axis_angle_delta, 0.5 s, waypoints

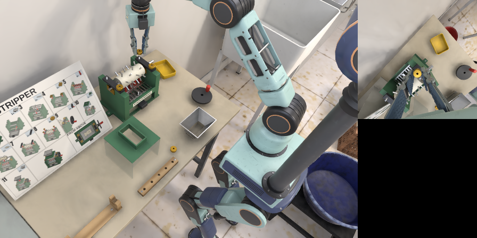R 635 23 972, -1 0 -100, -50 -87 0, 24. Base. Camera -7 683 1749, 31 -52 -80, -75 -64 13

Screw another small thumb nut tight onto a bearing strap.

position: 0.0 0.0 -0.4; rotation: -0.01 -0.55 -0.84 0.1; gripper: 0.2
base: 0.0 0.0 0.0
